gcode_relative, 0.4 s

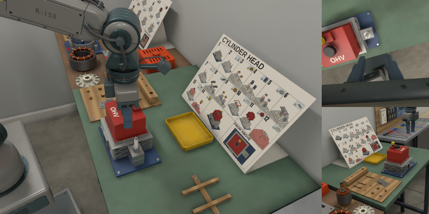R 392 -210 1031, 0 0 -100, -39 -92 0, 39. Base. Camera 188 -606 1454, 46 59 -66, 81 -58 5

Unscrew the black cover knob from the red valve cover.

G91 G1 X23.1 Y53.2 Z-2.1 A-0.2 B-0.1 C-16.2 S38.6
